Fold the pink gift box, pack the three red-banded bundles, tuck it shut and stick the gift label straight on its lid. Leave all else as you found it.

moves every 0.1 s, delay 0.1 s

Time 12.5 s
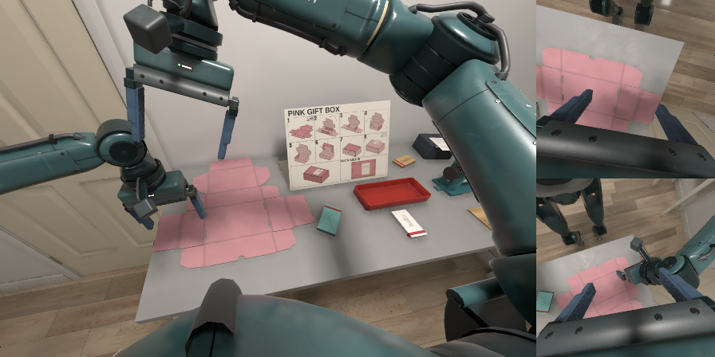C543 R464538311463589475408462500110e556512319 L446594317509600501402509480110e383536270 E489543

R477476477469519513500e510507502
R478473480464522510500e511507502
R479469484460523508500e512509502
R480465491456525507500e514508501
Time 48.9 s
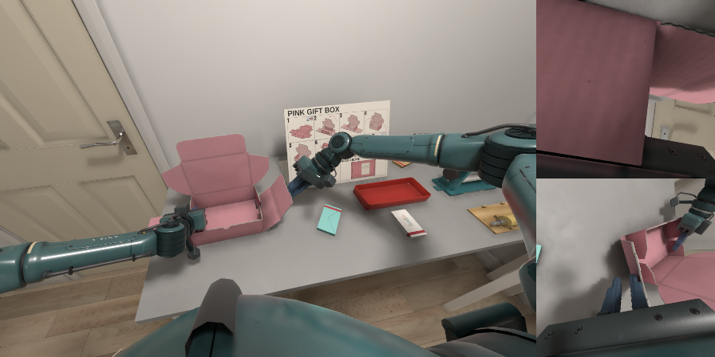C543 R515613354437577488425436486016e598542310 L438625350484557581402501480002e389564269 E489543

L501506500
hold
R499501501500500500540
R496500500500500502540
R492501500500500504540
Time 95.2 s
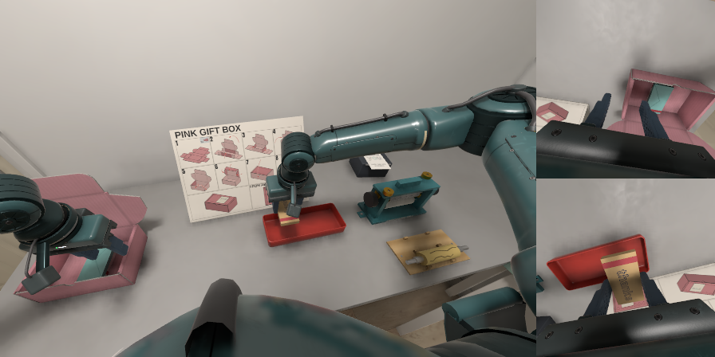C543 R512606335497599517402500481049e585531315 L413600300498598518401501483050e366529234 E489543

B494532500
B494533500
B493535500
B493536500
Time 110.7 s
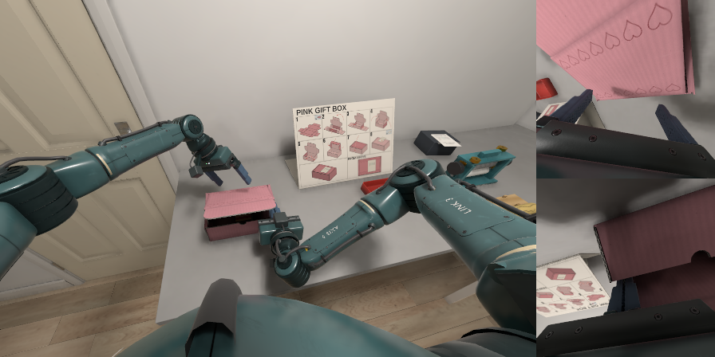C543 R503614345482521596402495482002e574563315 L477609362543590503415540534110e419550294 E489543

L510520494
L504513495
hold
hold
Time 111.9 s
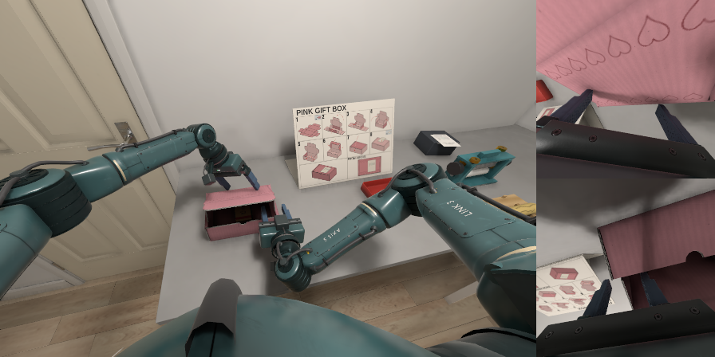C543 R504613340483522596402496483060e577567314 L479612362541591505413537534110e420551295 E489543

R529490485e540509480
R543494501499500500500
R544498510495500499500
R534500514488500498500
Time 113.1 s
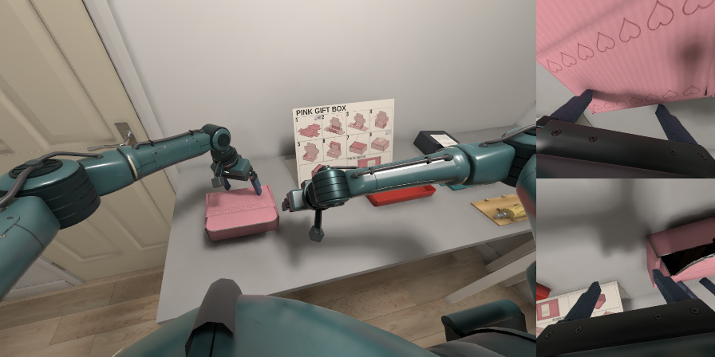C543 R522609338492590542402499482090e599538310 L480615362521597509408516536110e426548297 E489543

R469497468478499495500 L500515497498499503500
R460501470485499496500
R455504473489500497500
R454505477491500498500e449503518
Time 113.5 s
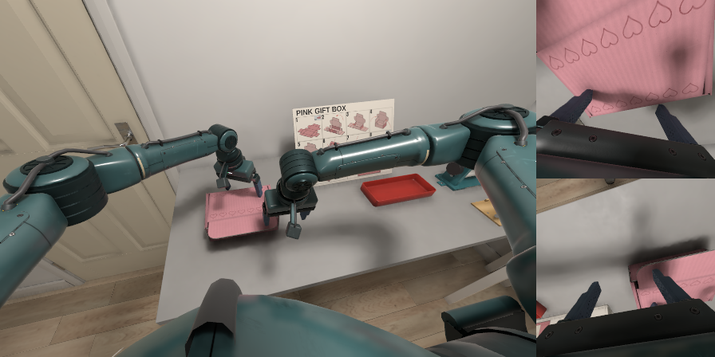C543 R506608325497598519402500481090e582538318 L480615361516598509408512536110e427547297 E489543

R452507484 Le499507499
R452509491e448509509
R468507496e468509504
R488505499499500500500
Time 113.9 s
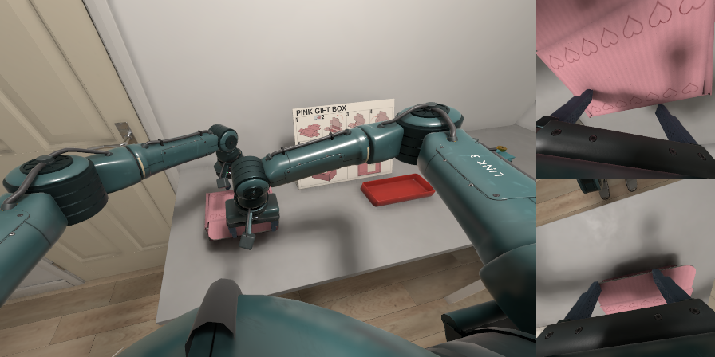C543 R488611319498599514402500481090e563540323 L480615361516598510407511536110e428547298 E489543

hold
hold
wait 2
R500501502
R500502503
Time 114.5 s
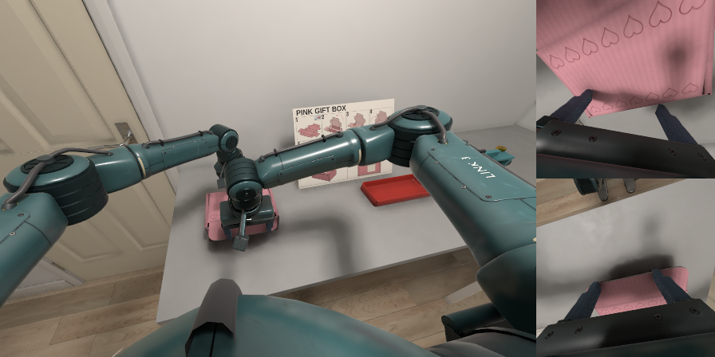C543 R487611319497599513402500481090e562541323 L480616361515598510407511536110e427547298 E489543

hold
R500502503
L499512497
hold
R500506502 L499512497497499496500
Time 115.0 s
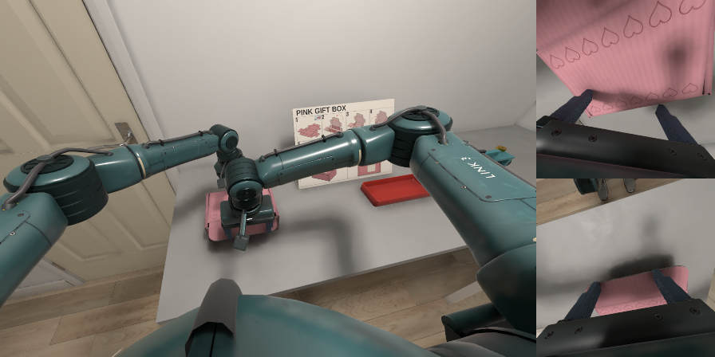C543 R487611320497599513402500481090e563541323 L480616362515598510407511536110e427547298 E489543

R500518501 L499513497498499495500
R500528501
R500532500 L500514497497500495500
R500529500
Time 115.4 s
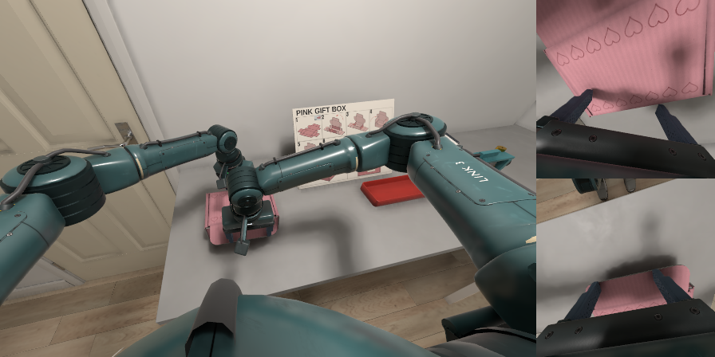C543 R488619320497599514402500481090e562546322 L480615362517598511407512536110e426547297 E489543

R500527499
R501526499
R501523500
R501517501e495506499 L500514497
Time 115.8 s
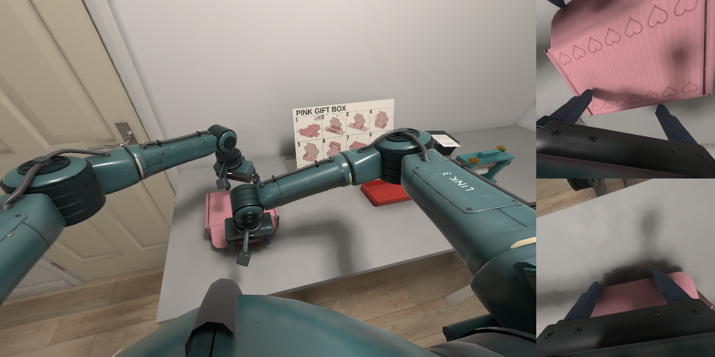C543 R487629320496599514402499481090e561552321 L480615362517598510408512536110e426548298 E489543

R500509503e496501500 L500512497497500495500
R499498505e498496501 L500510496496500491500
R499487506 L500507496494500485500
R498478509 L500504496493499481500
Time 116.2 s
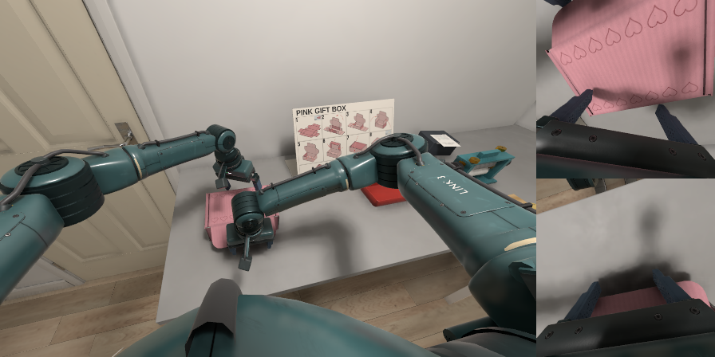C543 R488631319497599513402500480090e560551321 L480614362522597509408517536110e424549297 E489543

R497475512 L500503497493499480500
R497475514 L500503497494499481500
R496478516 L501504496495499482500
R496483519498500500500 L502505496495499485500
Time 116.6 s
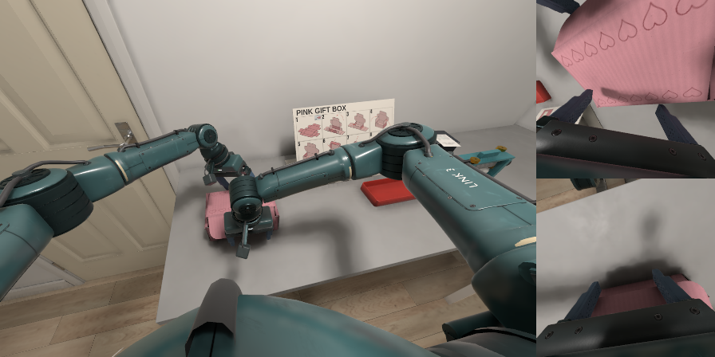C543 R487621323498599513402500480090e561546322 L479611362544590505415540534110e418554294 E489543

R496489520495500499500 L501502497496499489500
R495493519493501499500 L501501497498499493500
R495496518492501499500 L501502497499500498500
R496497515493500499500 L501503498498500501500
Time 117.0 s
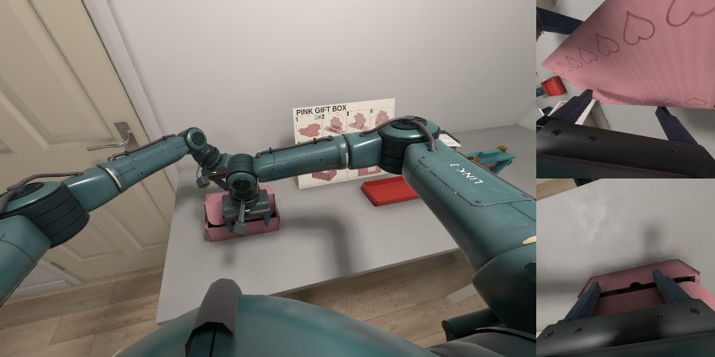C543 R486617330500600505402501481090e559545322 L479612361555584504420550533110e417556292 E489543

R498498508496500500500
hold
hold
R499499502500500500500 L501505498500500506500e502493502
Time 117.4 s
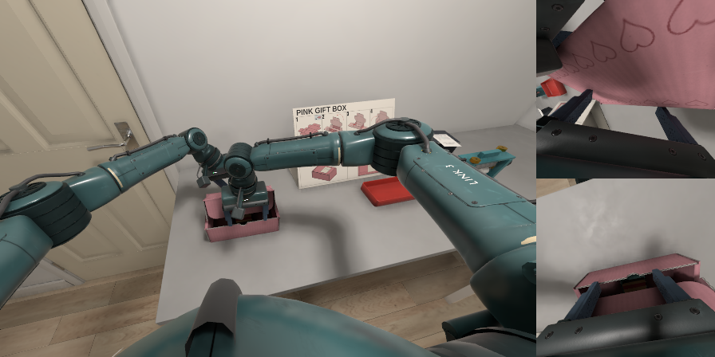C543 R485617333500600499402500481090e558546322 L479612361554584503420550533110e418556292 E489543

Re497495501 L501507497501501511500
R500499500503500501500 L501509497501501513500
R501499496507500502500 L500510498501501512500
R501499493509501502500 L500510499502500511500
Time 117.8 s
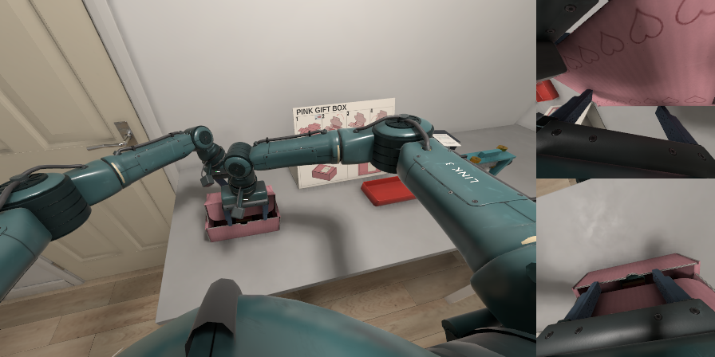C543 R485617332500600502402501480090e559544322 L480613361543590504414539534110e421552294 E489543

R502498491509501502500 L499509499502500510500
R502497489508500502500 L499507499501500508500
R504495487507500501500 L499506499501499506500
R509488486504500501500 L499505500501499505500
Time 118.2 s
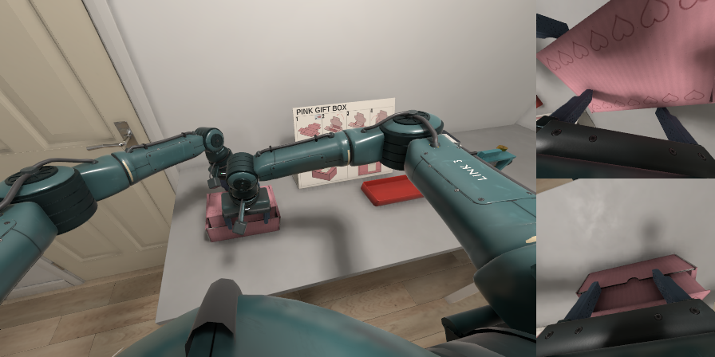C543 R486615328497599515402500481090e561542322 L480615360532595506411528536110e423550295 E489543

R516482487500500502500 L499505500501499506500
R526481497498499504500 L499505500501499506500
R534484509497499506500 L499506500501500506500
R536486515497499507500e552492486 L499507500501500505500
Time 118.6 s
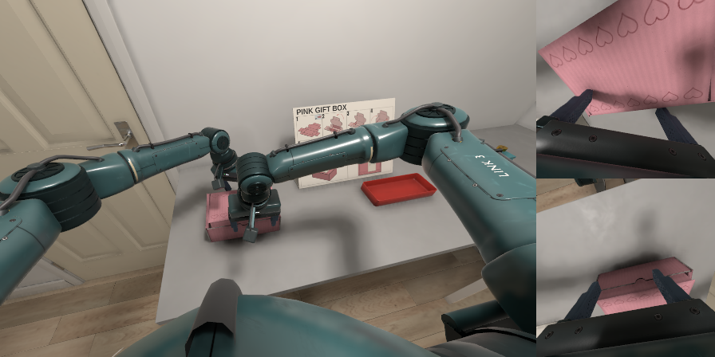C543 R495608325493598516402496480090e576538320 L480616360525597507409521536110e425549296 E489543

R536486516497499507500 L499508500501499504500
R536486516497499506500 L499508500
R534487515497499506500 L499509500
R522492510
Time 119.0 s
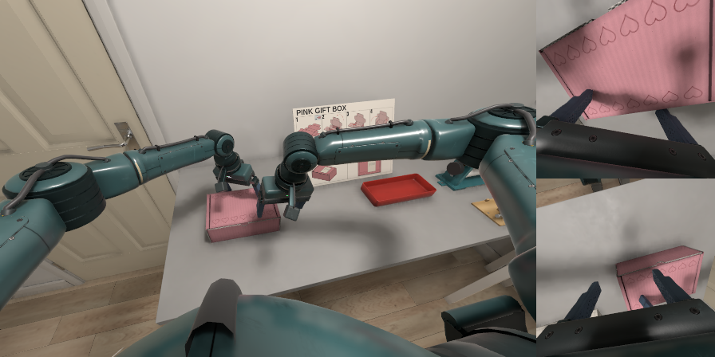C543 R512602333482598511404484479090e596537312 L480619360521597508408517536110e426550296 E489543

hold
R500500501500500500500
hold
R500501500500500500460 L499502500
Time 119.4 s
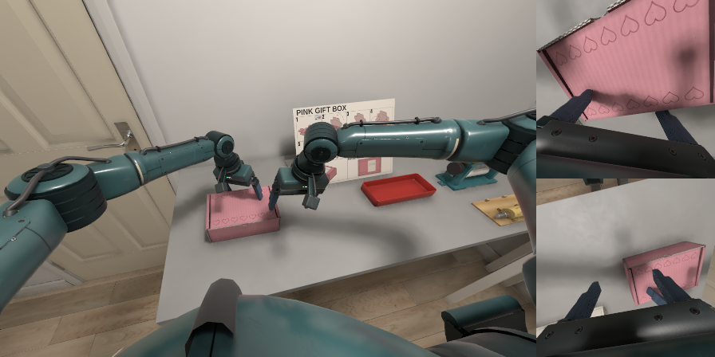C543 R514601334480598510404483479090e598537310 L480619360522597508408518536110e426550296 E489543

R500501500500500500460 L498486503
R500501500500500500460 L496467504500500502500
R500500500500500500460 L484458497e480474498
R500500500500500500460 L472464488501501501500e464475491
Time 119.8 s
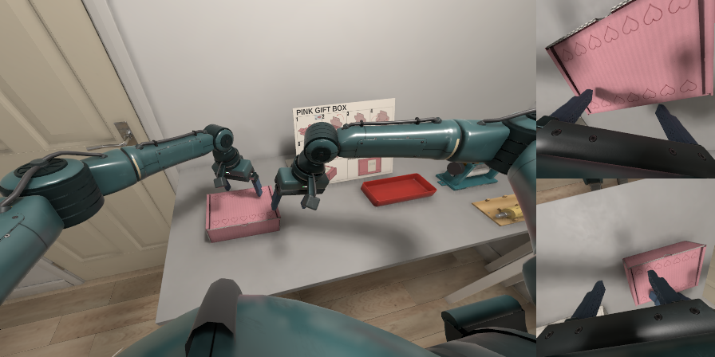C543 R514601334480597510404483479066e598537310 L479610361521598508408517536110e422544296 E489543

L468475486506505502500
L474483487513512504500
L480492489519518507500
L483495491522521508500
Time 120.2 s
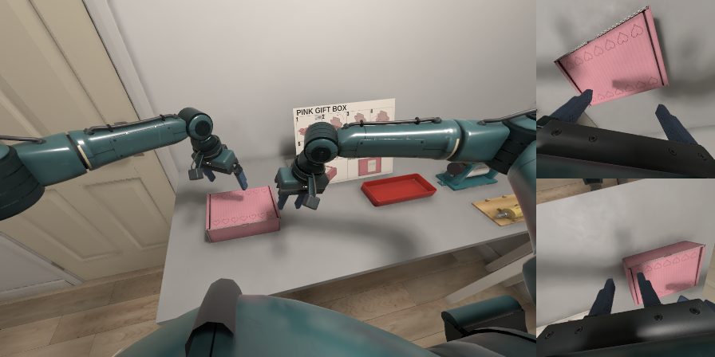C543 R514601334480597510404483479031e598537310 L467600355518597519413507548110e405537289 E489543

L484497491523522508500
L485497491523522508500
L486497491523522508500e471498477
L486496491523522508500e472499476
